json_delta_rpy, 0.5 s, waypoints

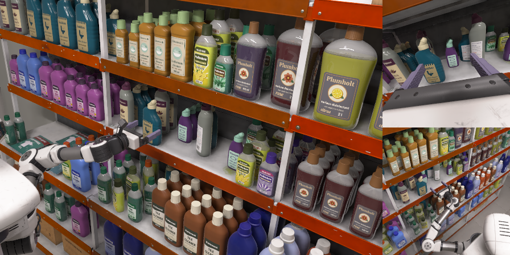R 772 -49 1208, 100 1 5, 1 -100 -1, 110. Base. Camera -140 -950 1829, 72 54 -43, 62 -79 4

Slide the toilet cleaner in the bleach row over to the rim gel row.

{"arm": {"position": {"x": 68.3, "y": 86.0, "z": -55.8}, "rotation": {"roll": 0.1, "pitch": 6.0, "yaw": -2.2}}, "base": {"forward": 0.0, "left": 0.1, "turn_left": 0.0}}
